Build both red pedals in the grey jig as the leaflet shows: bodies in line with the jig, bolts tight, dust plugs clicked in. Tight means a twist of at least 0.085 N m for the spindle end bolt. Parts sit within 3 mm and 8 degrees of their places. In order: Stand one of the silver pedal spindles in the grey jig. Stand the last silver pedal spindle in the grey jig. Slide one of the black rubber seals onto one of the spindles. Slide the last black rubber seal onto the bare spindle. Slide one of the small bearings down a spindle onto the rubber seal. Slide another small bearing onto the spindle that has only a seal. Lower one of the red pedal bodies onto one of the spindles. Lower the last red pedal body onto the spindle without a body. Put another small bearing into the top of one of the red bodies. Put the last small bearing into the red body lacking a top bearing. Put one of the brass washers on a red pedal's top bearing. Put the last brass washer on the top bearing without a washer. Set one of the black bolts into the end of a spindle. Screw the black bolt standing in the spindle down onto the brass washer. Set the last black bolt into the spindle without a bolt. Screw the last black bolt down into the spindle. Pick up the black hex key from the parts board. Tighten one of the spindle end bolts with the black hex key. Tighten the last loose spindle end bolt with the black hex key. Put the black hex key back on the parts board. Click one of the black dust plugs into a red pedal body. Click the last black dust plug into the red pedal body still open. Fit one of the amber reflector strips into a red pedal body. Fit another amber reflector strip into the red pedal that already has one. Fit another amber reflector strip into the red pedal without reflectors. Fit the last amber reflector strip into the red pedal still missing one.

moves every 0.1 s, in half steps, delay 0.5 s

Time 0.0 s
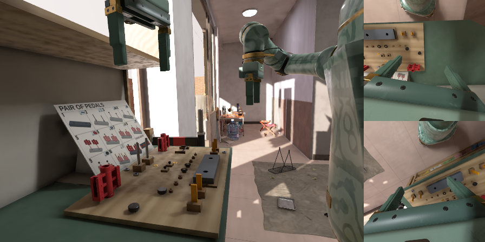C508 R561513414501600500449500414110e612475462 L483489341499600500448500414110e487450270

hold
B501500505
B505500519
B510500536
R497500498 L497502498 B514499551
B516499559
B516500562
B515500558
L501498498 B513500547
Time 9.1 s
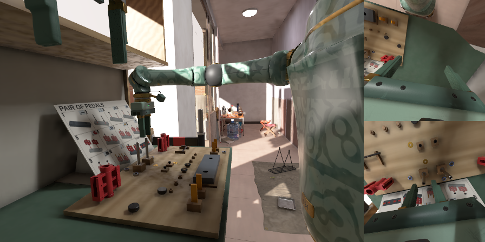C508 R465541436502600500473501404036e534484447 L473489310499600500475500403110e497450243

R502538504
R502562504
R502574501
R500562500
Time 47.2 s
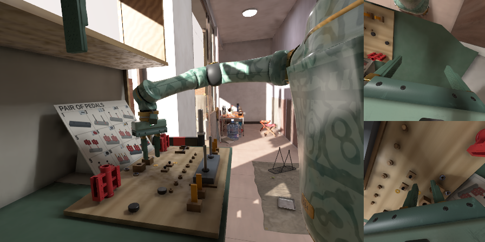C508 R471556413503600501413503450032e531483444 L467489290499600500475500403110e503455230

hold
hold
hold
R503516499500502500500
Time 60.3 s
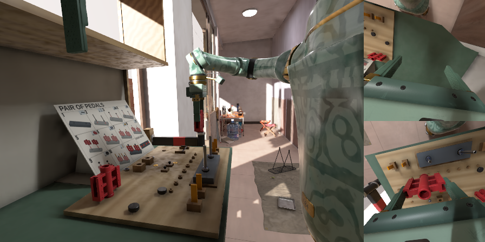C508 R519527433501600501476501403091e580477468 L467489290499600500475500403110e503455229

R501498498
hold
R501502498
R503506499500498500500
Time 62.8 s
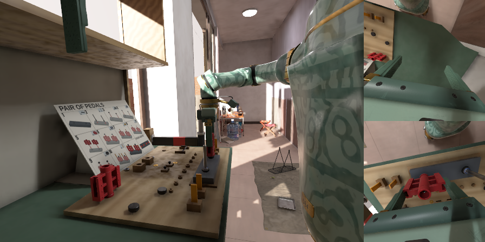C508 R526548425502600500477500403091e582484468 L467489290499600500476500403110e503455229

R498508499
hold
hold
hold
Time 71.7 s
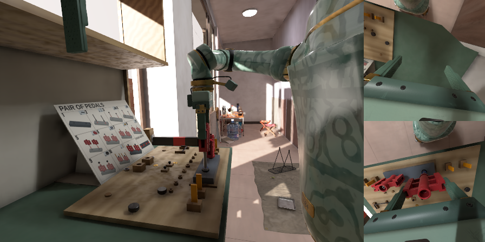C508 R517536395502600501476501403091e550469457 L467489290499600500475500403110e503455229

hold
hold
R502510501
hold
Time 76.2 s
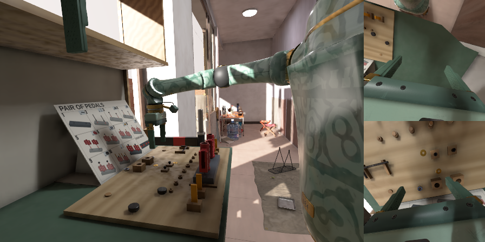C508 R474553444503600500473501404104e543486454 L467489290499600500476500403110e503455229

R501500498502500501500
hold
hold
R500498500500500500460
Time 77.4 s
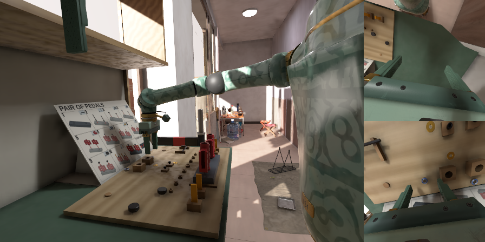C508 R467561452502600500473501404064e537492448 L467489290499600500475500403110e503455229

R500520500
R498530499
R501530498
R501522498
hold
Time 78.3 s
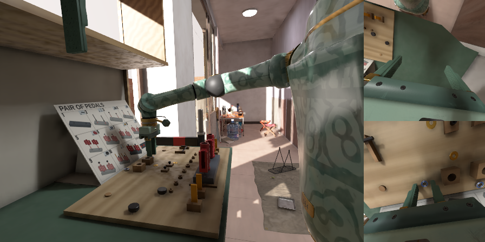C508 R467567452502600500473501404032e536495447 L467489290499600500475500403110e503455229

hold
hold
hold
R506492499
R509480496
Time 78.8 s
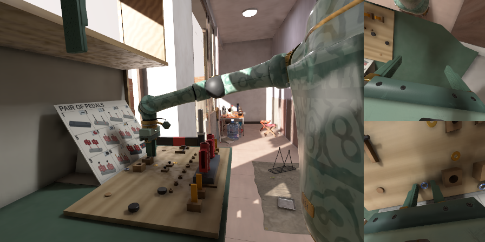C508 R467568452502600500473501404032e536496447 L467489290499600500475500403110e503455229

R522466490501500503500
R546452479502500504500
R565444472501500506500
R574444468501500506500
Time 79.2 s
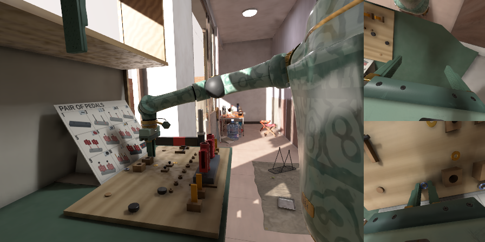C508 R467568452502600500473501404018e535496447 L467489290499600500475500403110e503455229

R579448464501500506500
R580452463501500506500
R582454464500500507500
R582454464500500507500
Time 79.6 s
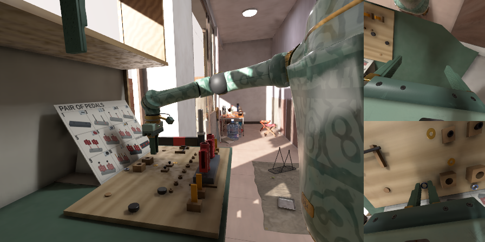C508 R472561449500600502473502404018e542491453 L467489290499600500475500403110e503455229

R583456462500500507500
R584458463501500506500
R584460463503500507500
R585462461501500506500
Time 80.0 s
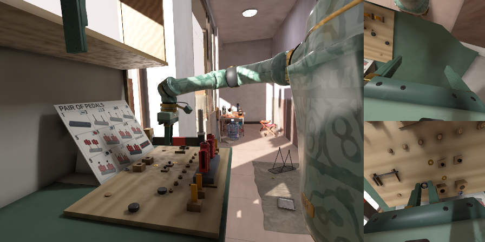C508 R488550442494600504473502404018e559485463 L467489290499600500476500403110e503455229

R582470464501500506500
R571482469
R550498477500500500500
R526512488500500500500
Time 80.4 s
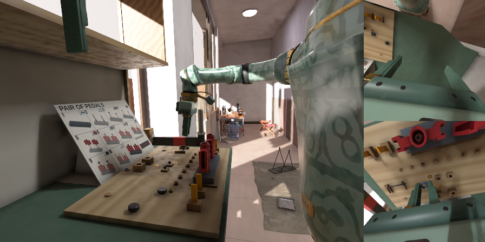C508 R506541434487599505472501404018e575482467 L467489290499600500475500403110e503455229

R509514496
hold
hold
hold
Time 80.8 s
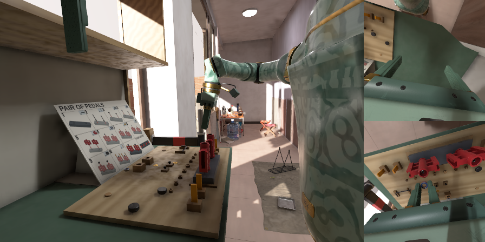C508 R523534427482598506472501404018e588482469 L467489290499600500475500403110e503455229

R501508498
R499516497
R498514499
R500506500
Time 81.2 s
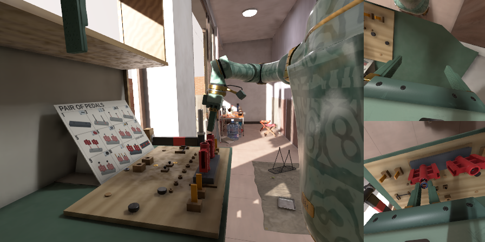C508 R526536425482598506473501404018e590483469 L467489290499600500476500403110e503455229

R503502499
R506500499498500499500
R503502499496500491500
R500502500494500482500
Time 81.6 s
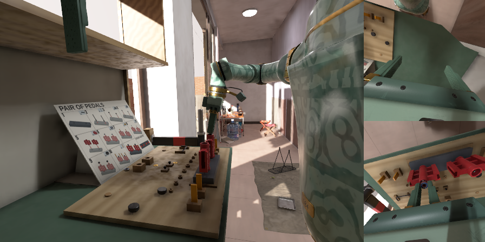C508 R526539425482598506472501404018e590484469 L467489290499600500475500403110e503455229

R497504501493500474500e462486500
R497502501494500472500
R500500500496500483500
R501500498499500494500
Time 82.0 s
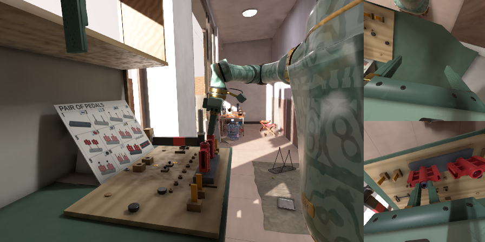C508 R527539425483598505472500404018e590484469 L467489290499600500475500403110e503455229

hold
hold
R500500500500500500515
hold
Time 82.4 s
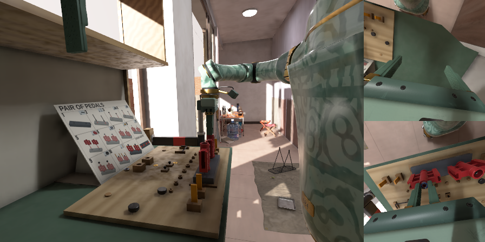C508 R526540425501600501473501404018e583482468 L467489290499600500476500403110e503454229

hold
hold
R500496500
R496488500
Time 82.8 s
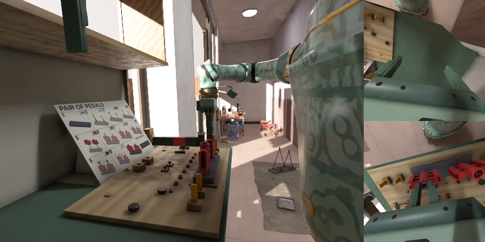C508 R526540425502600500473501404018e582481468 L467489290499600500475500403110e503455229

R485482498
R454486497
R422496496
R404506495
R398514493
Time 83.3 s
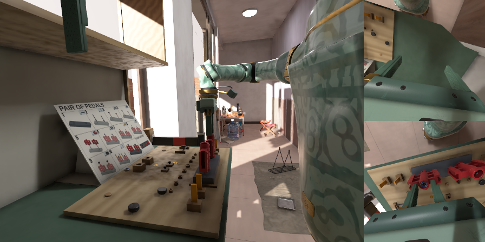C508 R526540425502600500473501404033e582481468 L467489290499600500476500403110e503455229

R397518492
R395522494
R395524494
R395528494
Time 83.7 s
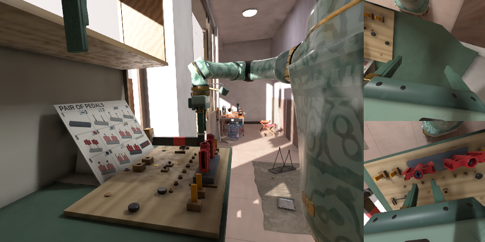C508 R516538425502600501473501404033e573479467 L467489290499600500476500403110e503455229

R395530494
R398530493
R400534494
R402538495
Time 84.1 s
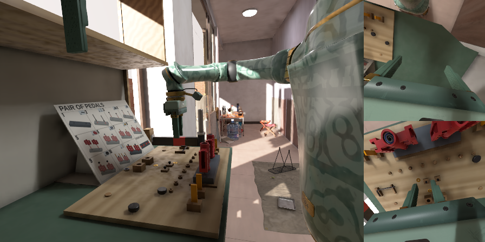C508 R494542423503600501473501404033e553480460 L467489290499600500475500403110e503454229

R406542496
R418544496501500503500
R448540496
R478532498
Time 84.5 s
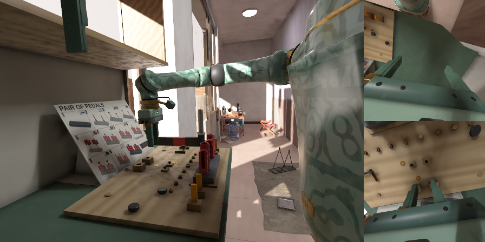C508 R471548422503600501473502404033e536485448 L467489290499600500475500403110e503454229

R493518503
hold
hold
hold
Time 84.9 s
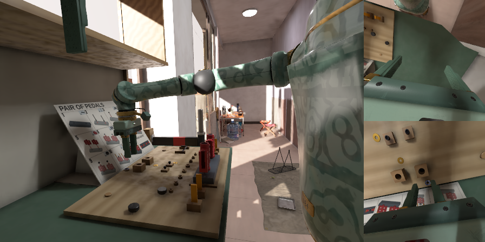C508 R451557421503600500473501404033e520492428 L467489290499600500476500403110e503455229

R500514500
R499528502
R500532500
R501526498
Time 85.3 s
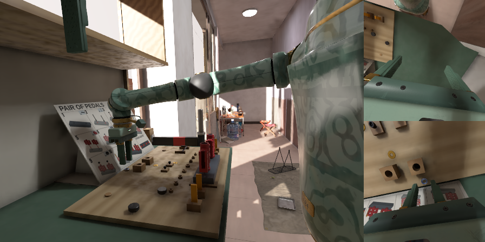C508 R448561421502600501473501404033e518495422 L467489290499600500475500403110e503455229

R503514499
R500504500
hold
hold
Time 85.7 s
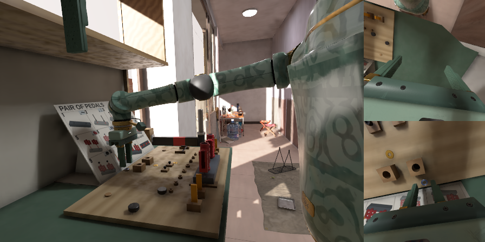C508 R448564421502600501473501404033e518497421 L467489290499600500476500403110e503455229

R502498501500500500467
hold
hold
hold
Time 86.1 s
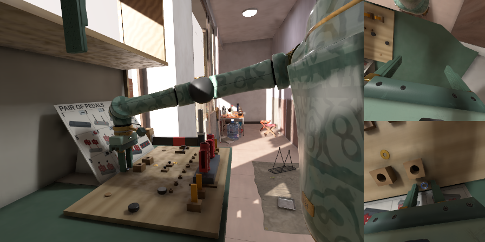C508 R448568421502600501473501404033e518499420 L467489290499600500475500403110e503455229

R501496498
R504482498
R509464496501500503500e512472541
R528444489502500504500
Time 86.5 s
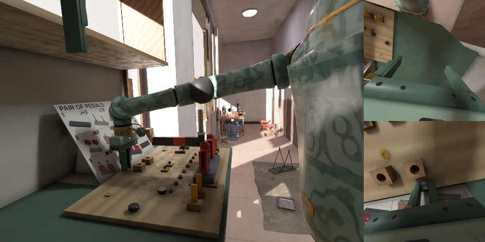C508 R448568421502600501473501404018e518499420 L467489290499600500475500403110e503455229

R552432481500500504500
R571430473500500504500
R584436468501500506500
R591446465501500506500
R593452464501500506500
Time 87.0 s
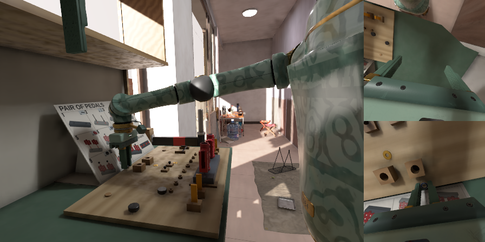C508 R448564420501600501473502404018e519496424 L467489290499600500475500403110e503455229

R596454463501498506500
R596458463501498506500
R599464463503500507500
R599466463503500507500
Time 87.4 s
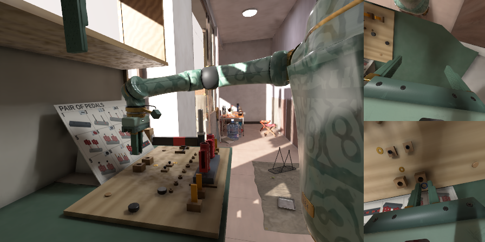C508 R462551415495600503472502404018e530486442 L467489290499600500475500403110e503455229

R600470461501500506500
R600476461501500506500
R593484464502500504500
R584494468501500503500
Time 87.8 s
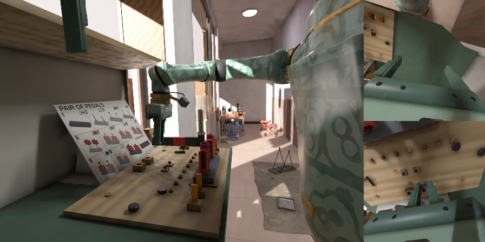C508 R480542408490599504473501404018e542478452 L467489290499600500475500403110e503455229

R556508478
R527518491500500500500
R509514496
hold
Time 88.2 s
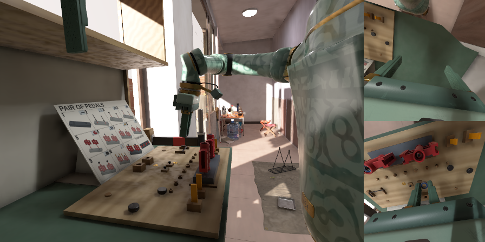C508 R504535399483598506473501404018e550472457 L467489290499600500475500403110e503455229

R501500498
hold
hold
hold
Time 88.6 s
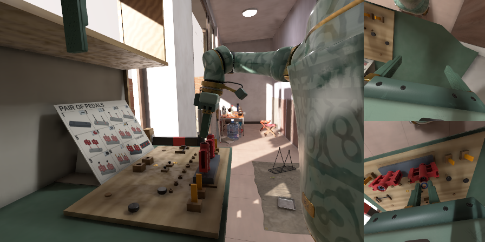C508 R516536395481598507473501404018e552471458 L467489290499600500476500403110e503455229

hold
R500500500
hold
hold
R502500501
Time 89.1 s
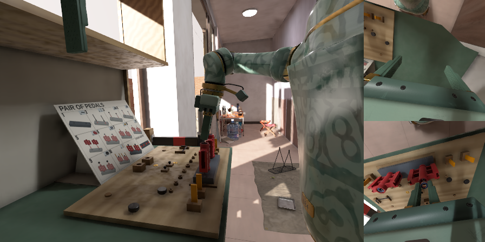C508 R516537395481598507473501404018e551472458 L467489290499600500475500403110e503455229

hold
R502502501
R502510501
R502514501
R502510501
R503504499
R504500498
R504500498498500496500
R503502499496500488500
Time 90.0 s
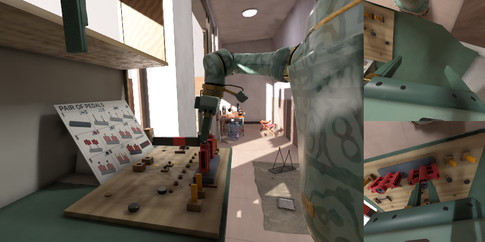C508 R517538395482598507473501404018e551472458 L467489290499600500475500403110e503455229

R500504500495502478500
R499504502494502472500
R497502501493500477500
R500500500496500488500
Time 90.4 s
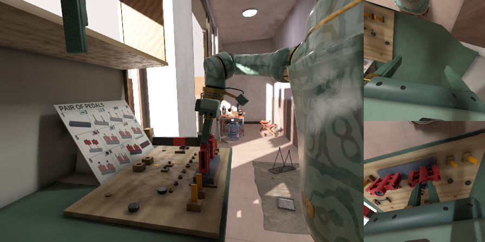C508 R517539395481598507473501404018e551473458 L467489290499600500475500403110e503455229

hold
hold
hold
R500500500500500500514
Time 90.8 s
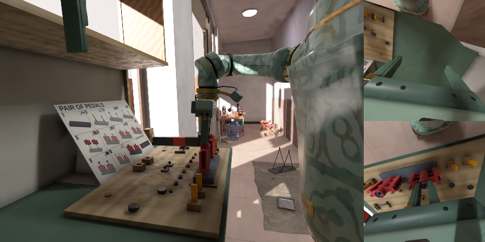C508 R517540395496600503472502404018e550473457 L467489290499600500476500403110e503455229

R500498500500500500512
hold
hold
R499496502500498500500
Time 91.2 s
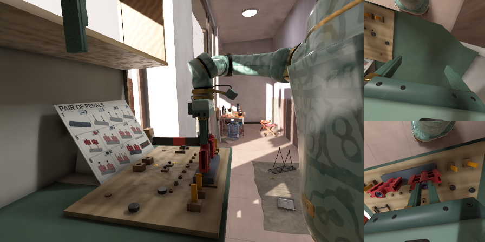C508 R517540395501600501472501404018e549474457 L467489290499600500475500403110e503455229

R497486505
R489484521500492500500
R474492545500482500500
R464504562500474500500
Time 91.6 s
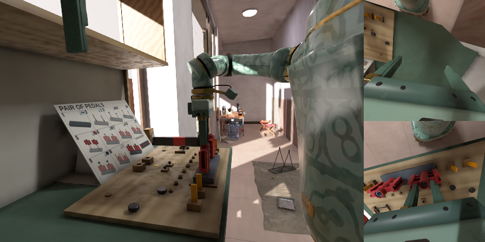C508 R517540395501600501472501404030e549474457 L467489290499600500475500403110e503455229

R459512566500470500500
R460518564500466500500
R462522561502464501500
R466524559502464501500
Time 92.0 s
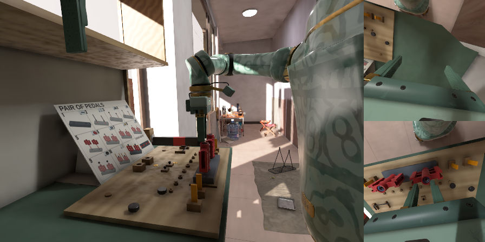C508 R515538398501600501477501403030e551473458 L467489290499600500475500403110e503455229

R468526555502464501500
R469530554500466500500
R466536554500466500500
R466544554501466503500
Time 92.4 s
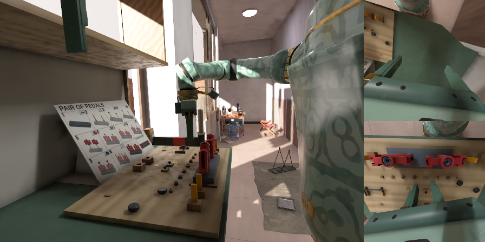C508 R506541412502600500501500400030e556478461 L467489290499600500475500403110e503455229

R468558551501466503500
R476560539501474503500
R487548520502484501500
R497530505
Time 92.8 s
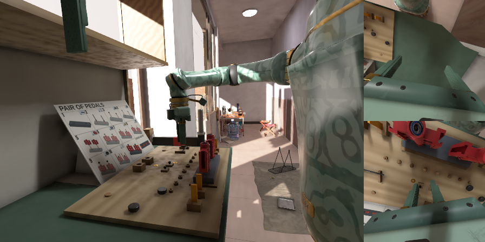C508 R499547424503600500527499404030e557484462 L467489290499600500475500403110e503455229

R498512499501498503500
hold
R501498498
hold
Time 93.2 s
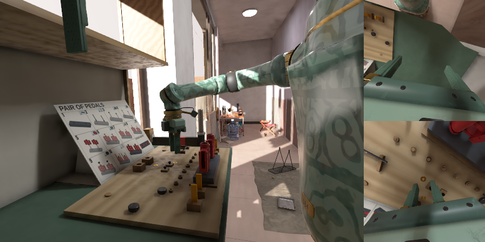C508 R493559434503600500547499412030e556491461 L467489290499600500475500403110e503455229

R501506498
R501520498
R501530498
R501532498
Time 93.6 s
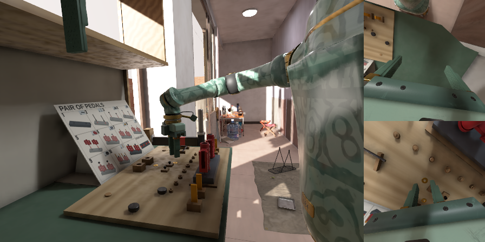C508 R492562434502600500549499413030e556493461 L467489290499600500475500403110e503455229

R501524498
hold
hold
hold
